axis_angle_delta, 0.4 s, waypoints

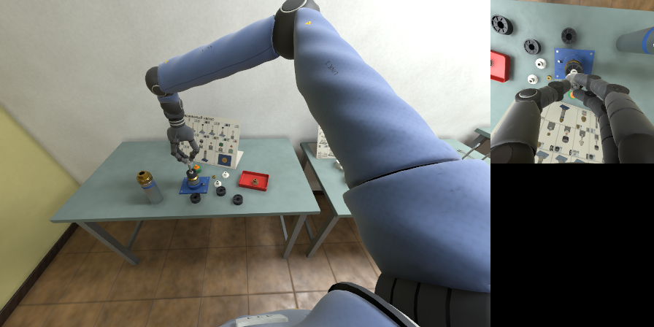R 807 71 204, 0 0 -100, 24 97 0, 3, tips 0 -13 177, 15 12 177, -15 12 178. Base. Head -16 41. Camera 138 -26 707, 72 -21 -66, -28 -96 0

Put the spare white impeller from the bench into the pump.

position: 0.1 0.0 -5.7; rotation: -0.76 0.64 -0.12 0.1; gripper: 0.0; thumb: 0.0 0.5 -0.2; index: 0.0 -0.6 -0.2; middle: 0.0 -0.3 -0.1
base: 0.0 0.0 0.0
head: 0.2 0.0
